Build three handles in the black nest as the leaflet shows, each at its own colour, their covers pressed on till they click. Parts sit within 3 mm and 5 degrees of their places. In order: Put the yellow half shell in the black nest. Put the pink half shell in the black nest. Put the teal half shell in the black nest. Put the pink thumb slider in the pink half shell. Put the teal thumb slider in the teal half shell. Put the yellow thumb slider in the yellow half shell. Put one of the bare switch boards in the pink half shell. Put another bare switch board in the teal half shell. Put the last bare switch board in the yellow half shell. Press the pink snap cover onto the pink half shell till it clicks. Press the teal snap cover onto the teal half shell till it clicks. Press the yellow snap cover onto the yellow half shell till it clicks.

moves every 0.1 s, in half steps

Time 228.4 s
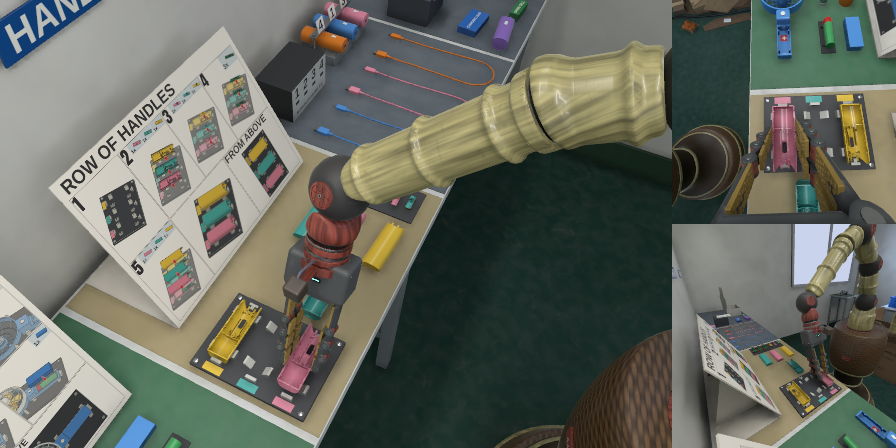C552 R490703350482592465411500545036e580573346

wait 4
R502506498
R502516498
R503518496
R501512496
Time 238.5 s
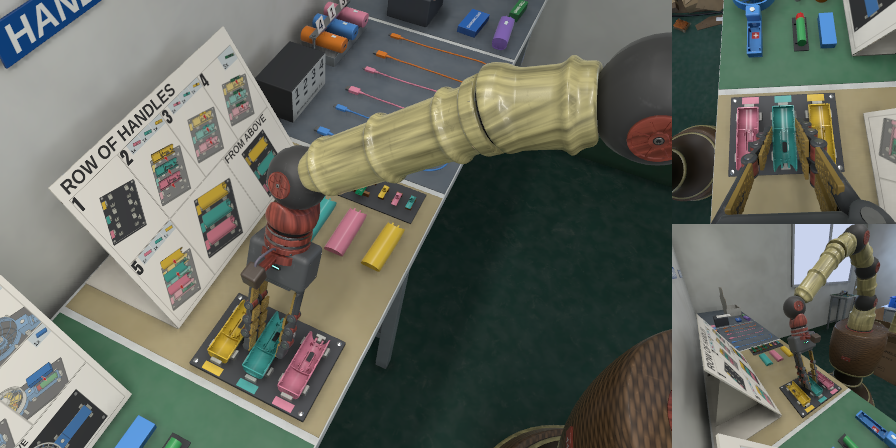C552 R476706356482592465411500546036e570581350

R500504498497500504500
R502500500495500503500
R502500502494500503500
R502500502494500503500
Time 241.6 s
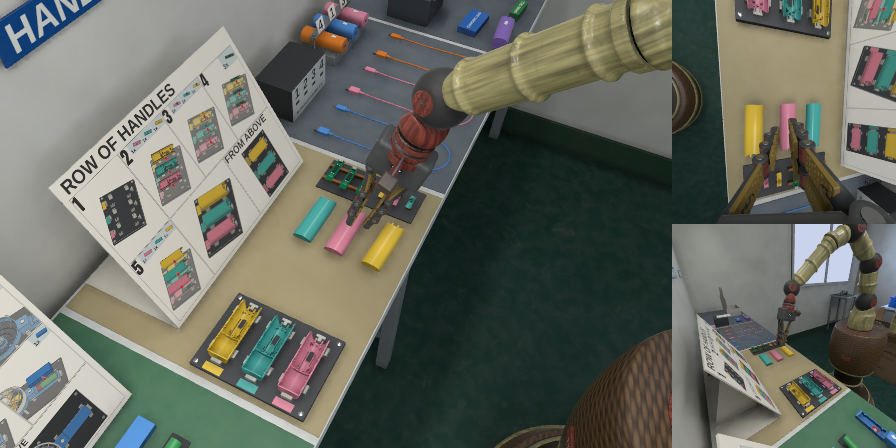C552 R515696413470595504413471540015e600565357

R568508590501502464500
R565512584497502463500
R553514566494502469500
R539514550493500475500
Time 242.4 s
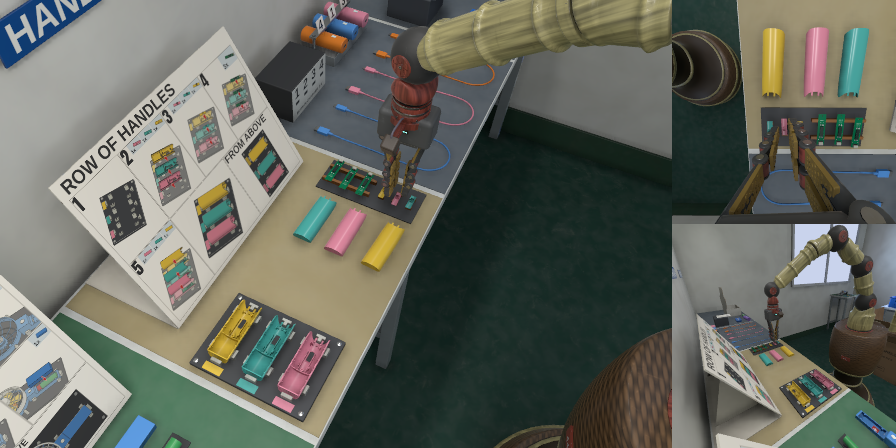C552 R531702433500600499409500541015e593574372

hold
hold
hold
R501496496
R501496494
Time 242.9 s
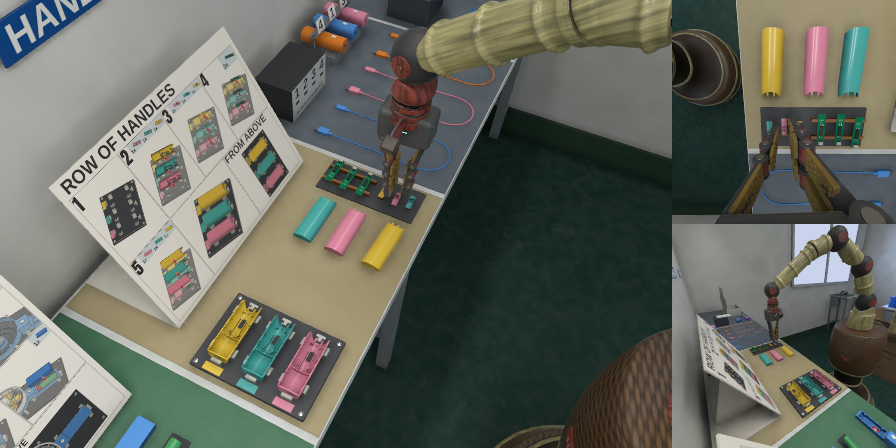C552 R531702433500600499409500541015e593574372

R501496494
hold
hold
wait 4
R500510498502502500500
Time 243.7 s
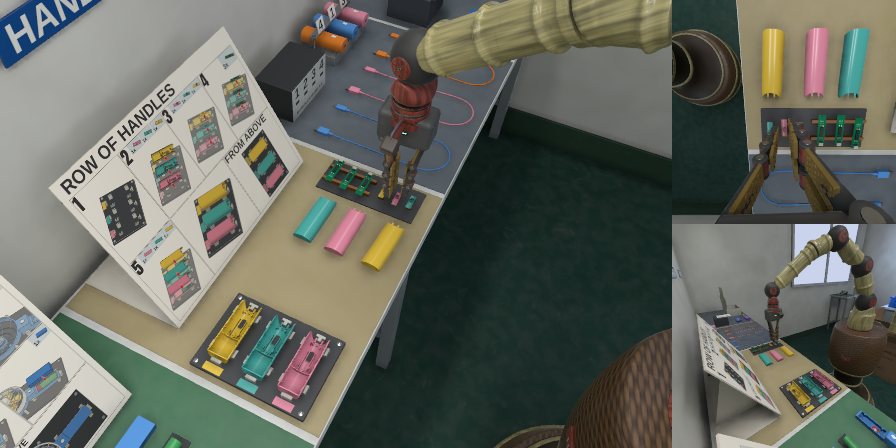C552 R530702433500600500409500541015e593574372

R500524498
R501530496500502500500
R500522498
R502510498
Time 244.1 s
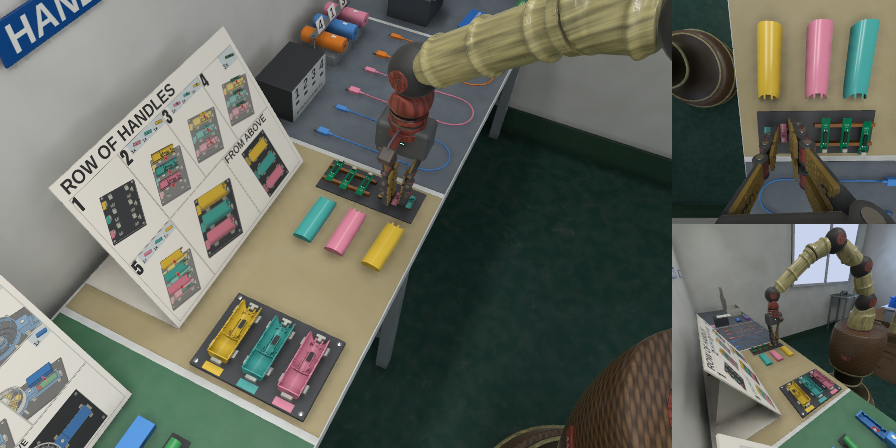C552 R530708433500600500409500542015e591576373

hold
hold
R502496498502500500492
hold
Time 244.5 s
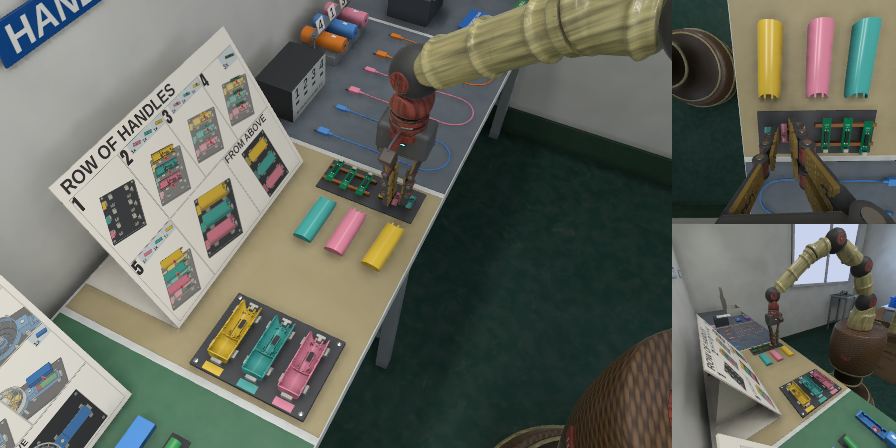C552 R530708433500600500409500543015e591577373

R500496498500500500500
hold
hold
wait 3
R501484496
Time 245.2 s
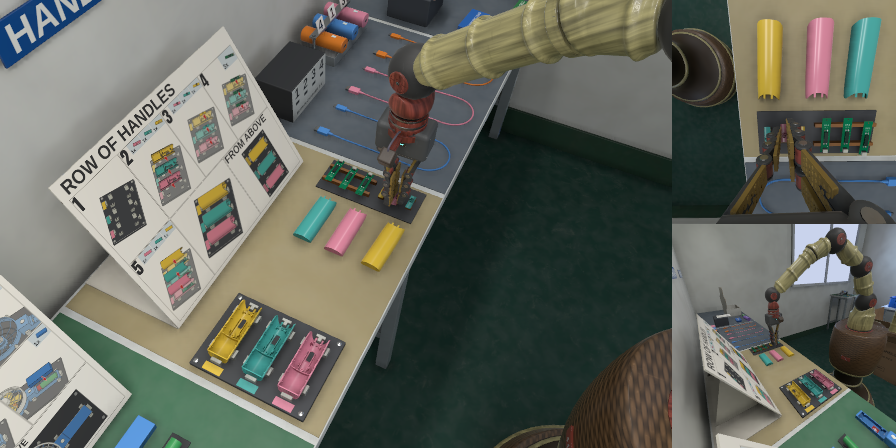C552 R530708433500600500409500543008e591577373

R497472490502500502500
R488462470507500509500
R477464446514500516500
R464468424519500525500
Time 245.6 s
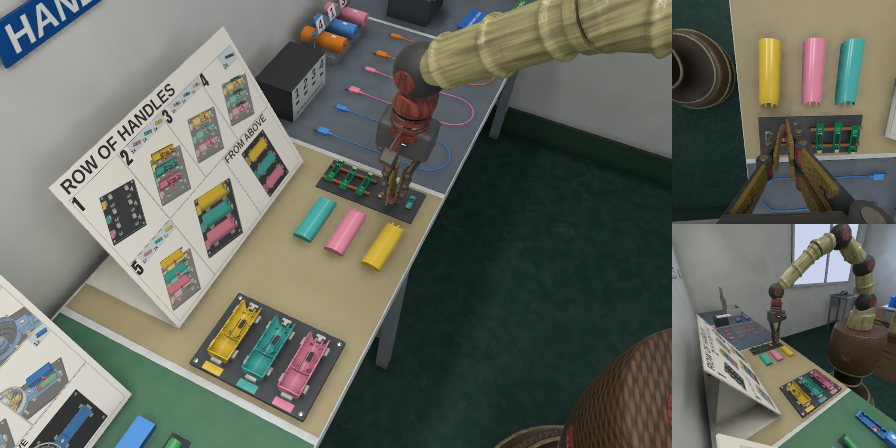C552 R528703428494600505410493542008e595571367

R454474409520500529500
R451480402520502533500
R449484400517502535500
R451490400510500532500
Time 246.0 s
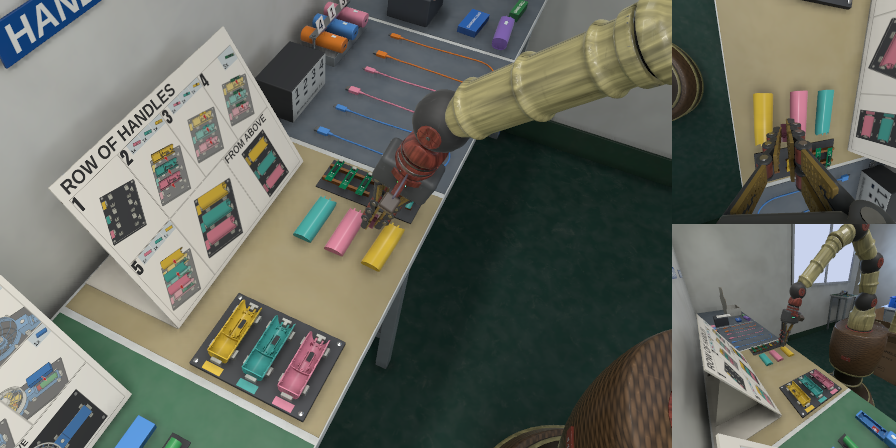C552 R519699411476595518414471541008e602563351

R451490400505498525500
R451494400498498516500
R452496398493498509500
R454500399486498498500
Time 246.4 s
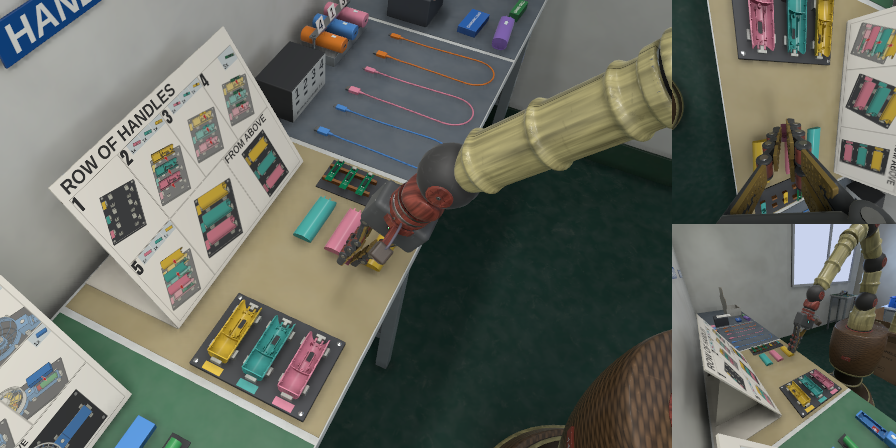C552 R508698388461590520419457540008e602562342

R454500399484500488500
R453502401481500477500
R455506401482500469500
R458510407483500465500
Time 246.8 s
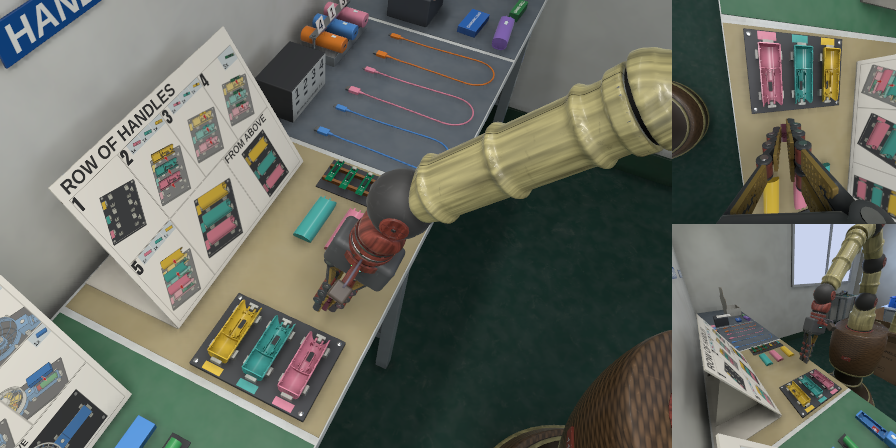C552 R499699368474596509414473544008e593564338

R463512416485500464500
R471514431486500468500
R481514449490500472500
R490514472494500483500
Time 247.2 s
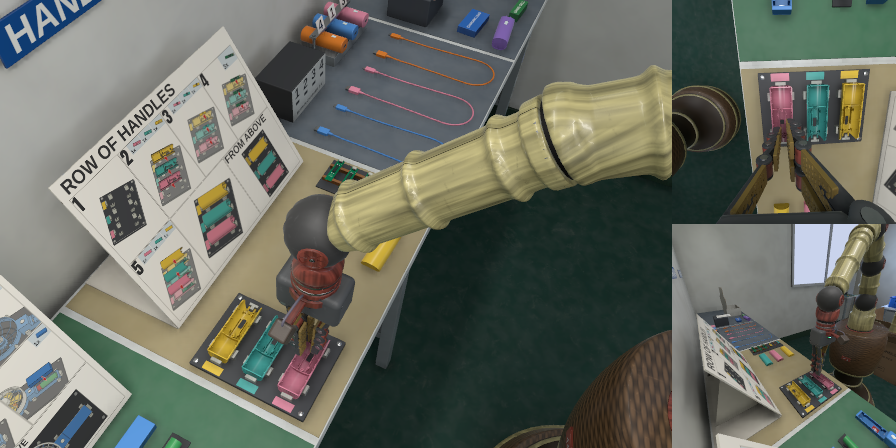C552 R492703353497600501411497545008e578571335

R497512492
R502508498
hold
hold
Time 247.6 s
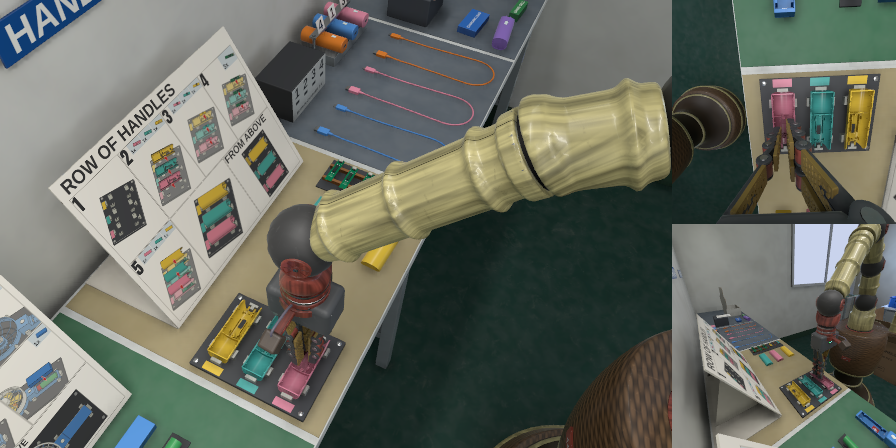C552 R491705351500600500411500545008e576573335

hold
hold
hold
R503496505
R503496506
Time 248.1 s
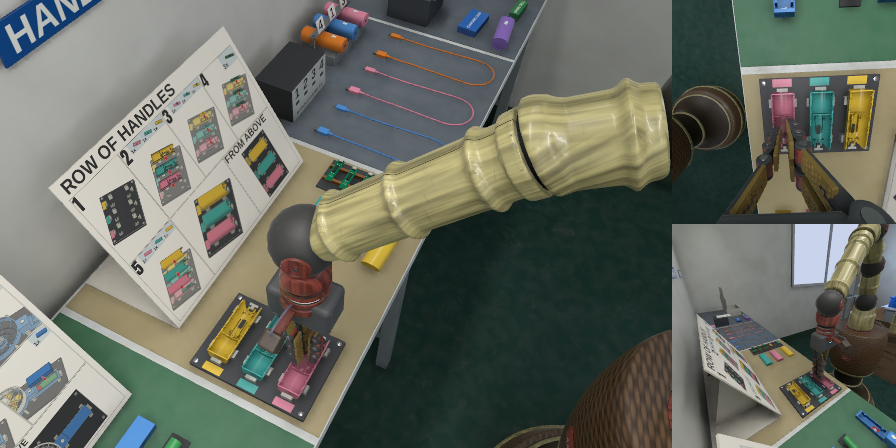C552 R491705352500600500411500545008e576573335

hold
hold
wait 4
R504504501
R504510501498500502504
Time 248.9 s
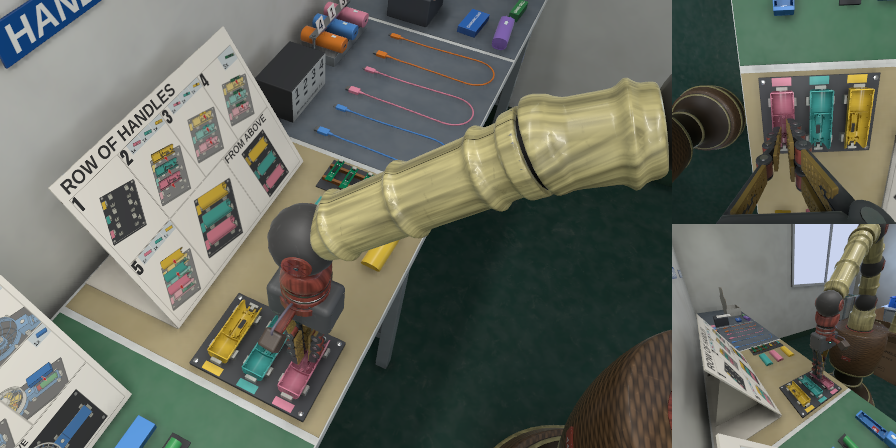C552 R492706352500600500411500545008e576573335

hold
hold
hold
hold
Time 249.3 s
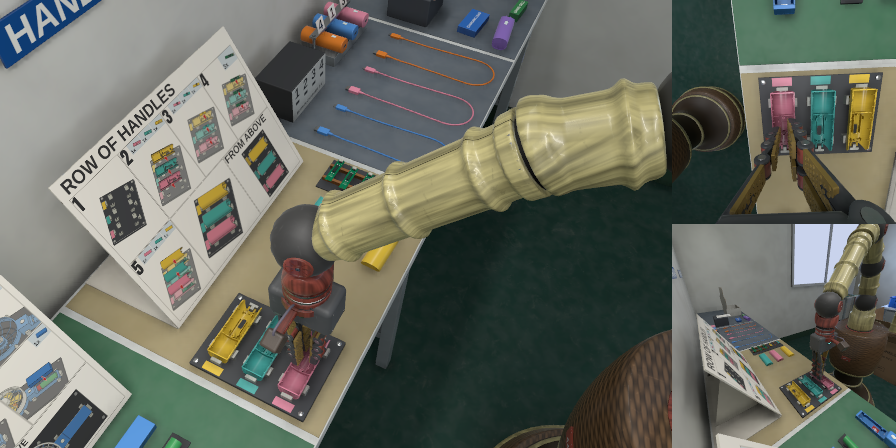C552 R492706352499600499411500545012e575574336

R502498500
hold
hold
R502486502
R503474505502500502504
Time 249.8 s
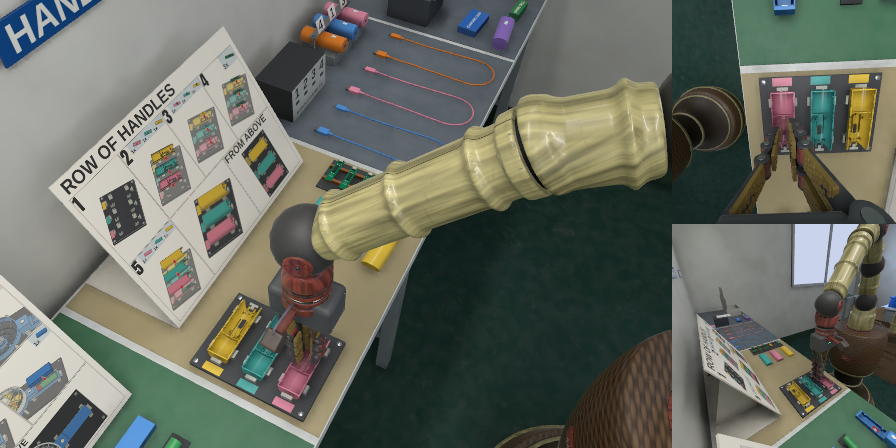C552 R492706352500600499411500545012e576574336

R513464522503500510500
R525464540505500521500
R541466568508500529500
R549472586511500534500
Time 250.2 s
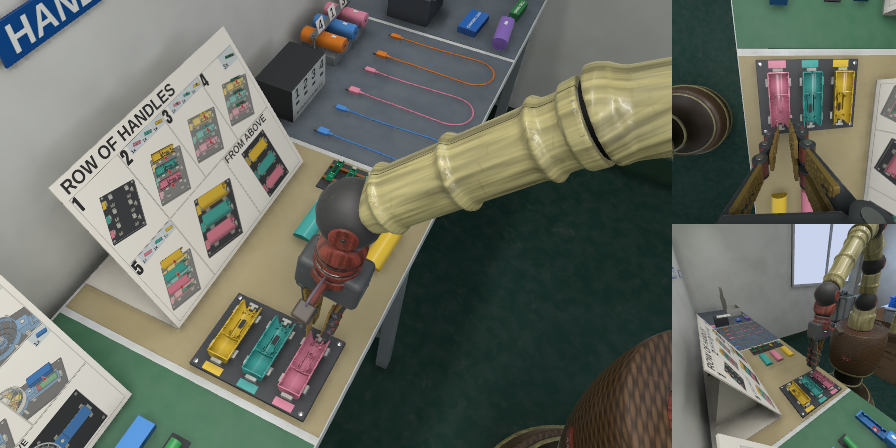C552 R495699359487599503412487545016e587567337

R555480597515500534500
R555486599518500533500
R557488601518502527500
R557492601518502519500
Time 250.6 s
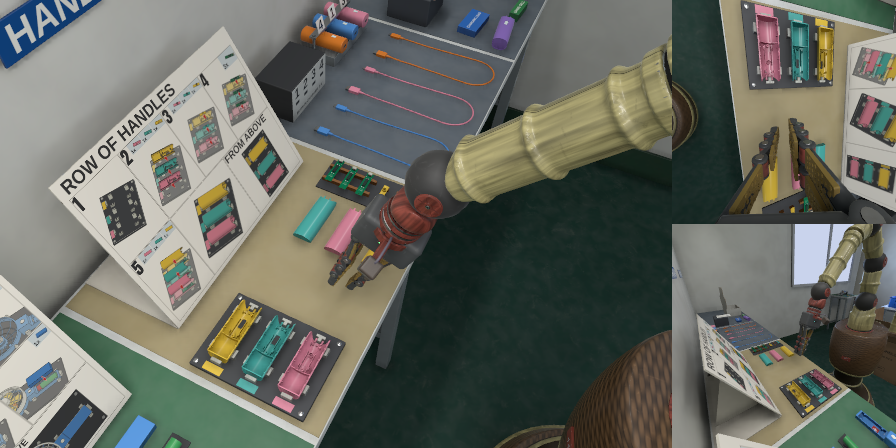C552 R506696380464592514418462543016e603561340

R559496601515502506500
R559498599510502497500
R559500601506502489500
R561502601501502480500
